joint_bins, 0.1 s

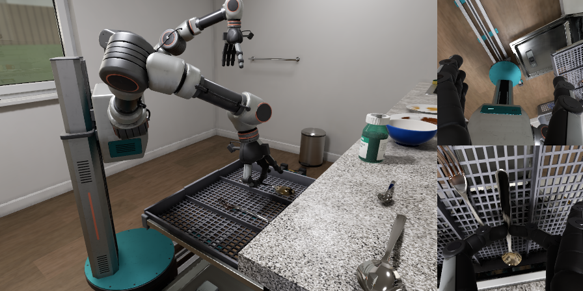R joints 7 126 -27 110 -69 53 158, 414 -554 838, 20 -13 -97, 86 50 11, 1, tips 0 -13 128, 23 91 139, 0 6 130, -23 91 139. L joints 138 -9 -136 32 -24 110 -58, 558 -24 1160, 0 0 -100, 0 -100 0, 126, tips 0 76 145, 23 -74 147, 0 -74 147, -23 -74 147. Torso joints 481. Base. Camera 37 -1227 1244, 32 88 -34, 94 -35 -2

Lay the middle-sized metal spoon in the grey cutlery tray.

122 125 128 128 123 123 132 0 128 128 128 128 128 128 128 128 128 128 128 128 128 128 128 128 128 128 128 255 128 128 128 128 128 128 128 128 128 128 128 128 128 128 128 128
